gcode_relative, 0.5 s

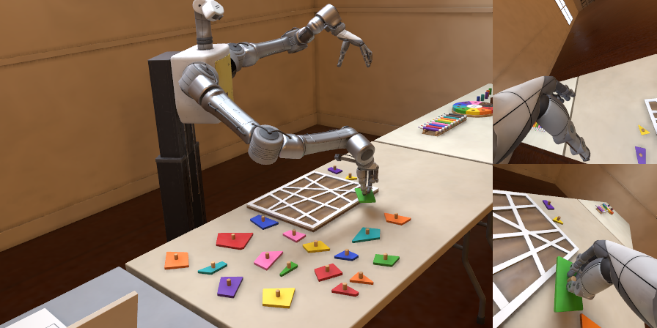R 693 -162 77, 1 0 -100, 26 97 0, 6, tips 17 38 134, 26 61 135, 7 60 135, -11 44 67. L 625 265 476, 0 0 -100, -100 0 0, 104, tips 9 10 133, 25 -112 135, 7 -113 135, -11 -113 131. Base. Camera 740 -1995 892, -25 90 -35, 97 24 -7

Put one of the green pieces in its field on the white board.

T1 G91 G1 X-37.2 Y-21.3 Z9.1 A0.0 B0.0 C33.2 S0.0
